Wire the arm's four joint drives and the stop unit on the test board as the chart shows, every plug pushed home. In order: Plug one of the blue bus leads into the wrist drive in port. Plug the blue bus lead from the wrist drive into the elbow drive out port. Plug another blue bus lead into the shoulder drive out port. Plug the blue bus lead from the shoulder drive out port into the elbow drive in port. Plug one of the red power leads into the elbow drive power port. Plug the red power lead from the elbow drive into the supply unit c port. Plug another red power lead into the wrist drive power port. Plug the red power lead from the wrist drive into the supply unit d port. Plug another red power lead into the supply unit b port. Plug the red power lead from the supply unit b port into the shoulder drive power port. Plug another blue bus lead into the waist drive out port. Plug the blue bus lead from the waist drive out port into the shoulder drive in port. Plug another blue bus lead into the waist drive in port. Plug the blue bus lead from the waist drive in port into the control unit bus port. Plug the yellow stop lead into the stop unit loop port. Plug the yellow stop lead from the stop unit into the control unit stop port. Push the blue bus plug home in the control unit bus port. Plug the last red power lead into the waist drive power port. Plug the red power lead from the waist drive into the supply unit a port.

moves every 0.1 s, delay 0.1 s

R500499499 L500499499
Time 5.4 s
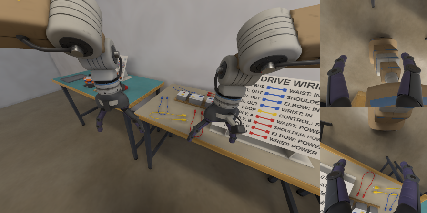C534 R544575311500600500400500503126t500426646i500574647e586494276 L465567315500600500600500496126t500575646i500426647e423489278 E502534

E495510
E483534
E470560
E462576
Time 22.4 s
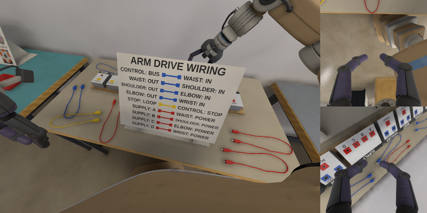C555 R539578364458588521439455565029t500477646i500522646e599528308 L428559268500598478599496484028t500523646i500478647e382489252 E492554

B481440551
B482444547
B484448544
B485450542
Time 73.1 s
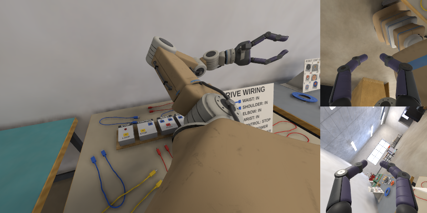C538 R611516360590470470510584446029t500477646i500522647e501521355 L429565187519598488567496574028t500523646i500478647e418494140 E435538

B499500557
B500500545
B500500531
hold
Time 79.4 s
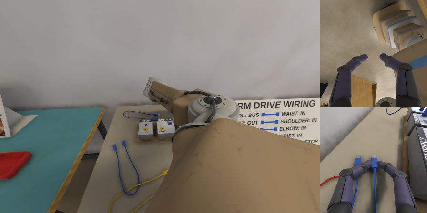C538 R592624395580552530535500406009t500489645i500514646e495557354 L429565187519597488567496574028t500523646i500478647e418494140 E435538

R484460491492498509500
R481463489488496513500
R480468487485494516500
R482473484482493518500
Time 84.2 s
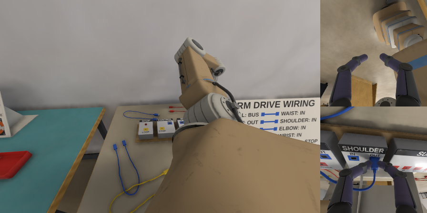C538 R574611364511589455599497516008t500489644i500514645e529523362 L429564188519598488567496574028t500523646i500478647e418494141 E435538

hold
R501499499
R501497499
hold
Rt500524487i500463478
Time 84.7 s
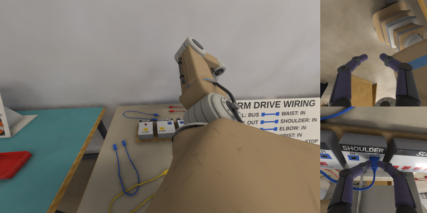C538 R574611364510589455599497516009t500489644i500514645e529523361 L429564188519598488567496574028t500523646i500478647e418494141 E435538

R500499499t500508497i500486495
R500501499t500499500i500501500
Rt500497500i500503500
Rt500495500i500504500
R500497500t500493501i500505500
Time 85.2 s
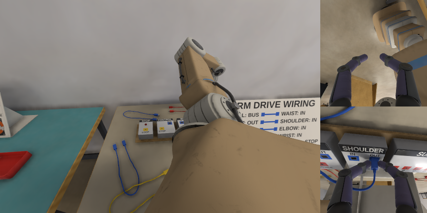C538 R574611364510589455599497516014t500486644i500517646e528523362 L429564188519598488567496574028t500523646i500478647e418494141 E435538

R500491502t500493501
R499482506t500495501
R497474510
R497470512
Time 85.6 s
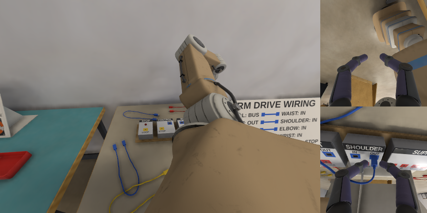C538 R573606366510589455599497516026t500479645i500521646e529521361 L429564187519597488567496574028t500523646i500478647e418494140 E435538

R498472512
R500483506
R500493501
R500498499
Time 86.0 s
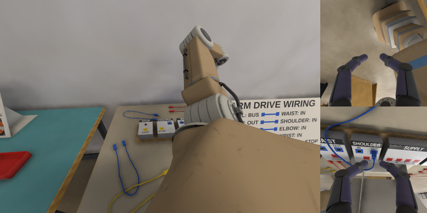C538 R572598371510589455599497516026t500479646i500522646e532515359 L429564187519597488567496574028t500523646i500478647e418494141 E435538

hold
R500497498500501499500t500498500i500501500
R498488499504505496500
R496477501508510492500
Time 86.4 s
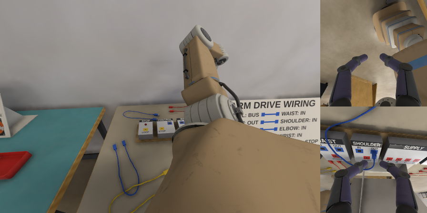C538 R572597371511589455599496515028t500478646i500522646e532514358 L429564187519597488567496574028t500523646i500478647e418494140 E435538

R493466503513515488500
R491462505516520485500
R490468508519523483500
R490478512522524482500
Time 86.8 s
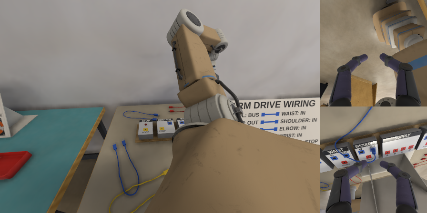C538 R569583374519594471596476486029t500477646i500522646e520505354 L429564187519598488567496574028t500523646i500478647e418494141 E435538

R491493515523524482500e454499485
R494507518525523481500e453511488
R500519520526521480500e455525493
R505526522528519480500
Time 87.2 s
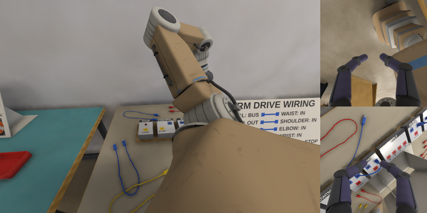C538 R567583382539592495575465444029t500477646i500522646e501504347 L429565188519598488567496574028t500523646i500478647e418494141 E435538

R514529525529515480500
R522527525529512481500
R529522526531508482500
R534516526531504484500
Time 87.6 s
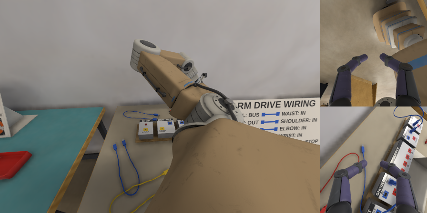C538 R574594393565573519550477417029t500477646i500523646e487522348 L429564188519598488567496574028t500523646i500478647e418494141 E435538

R532516522526501487500
R527519517520499491500
R517521510512498495500
R509520504505498497500e505524501
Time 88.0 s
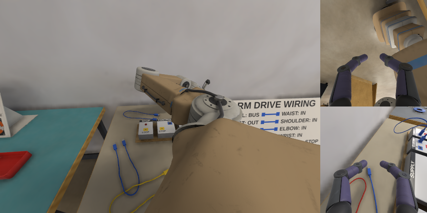C538 R587602403576551539546499411029t500477646i500523646e486544350 L429564187519598488567496574028t500523646i500478647e418494140 E435538

R503513500502499499500
hold
hold
hold
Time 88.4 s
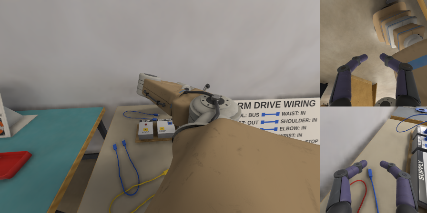C538 R588606404576549542547501412029t500477646i500523646e488551351 L429564187519598488567496574028t500523646i500478647e418494140 E435538

R501509501501501498500t500502500i500496500
R500520502502501496500t500509498i500487496
R499525503502501495500t500504499i500494498
R499525502502501495500t500499501i500503501
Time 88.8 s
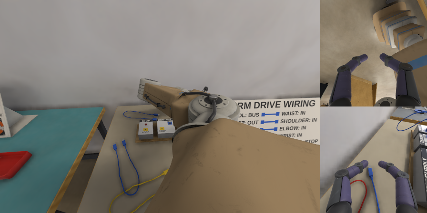C538 R588611405578546541547500412023t500479645i500519646e488556350 L429564188519598488567496574028t500523646i500478647e418494141 E435538

R500525501502501496500
R500523501502501496500
R500519502502501497500
R500514502502501497500t500501500i500499500
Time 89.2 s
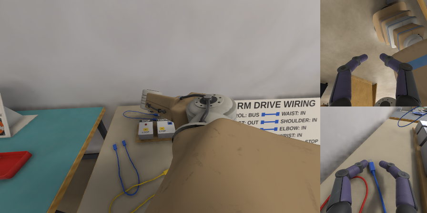C538 R587623406582539541545500411026t500478646i500521647e490567347 L429564188519598488567496574028t500523646i500478647e418494141 E435538

R501509500t500506498i500492498
R501506499t500505500i500495500
R501502499t500505500i500496500
R501500499t500503501i500497501
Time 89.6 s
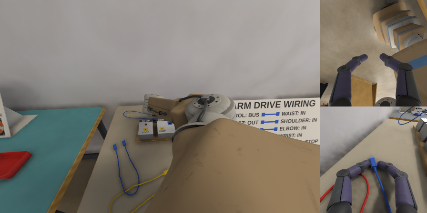C538 R588627407583537541544500410017t500483645i500516646e492572346 L429564188519598488567496574028t500523646i500478647e418494141 E435538

Rt500504500i500496500
Rt500505500i500495500
Rt500505500i500495500
Rt500508497i500487495
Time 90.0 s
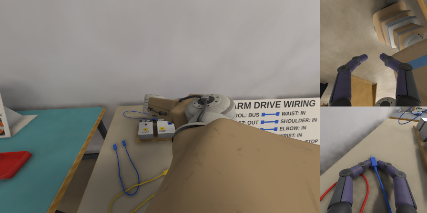C538 R588628407583537541544500410011t500487646i500514647e492573346 L429564188519598488567496574028t500523646i500478647e418494141 E435538

Rt500520489i500469483
Rt500531479i500456467
Rt500532478i500456465
R500497499t500532479i500455466
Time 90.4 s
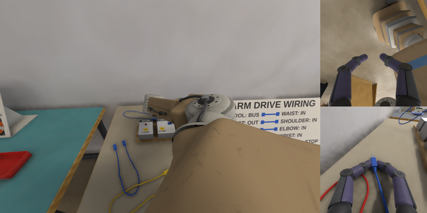C538 R588628407583537541544500410006t500489645i500512646e492573346 L429564188519598488567496574028t500523646i500478647e418494141 E435538

R498488498
R494477496500500501500
R486468493498501505500
R477465490495502509500
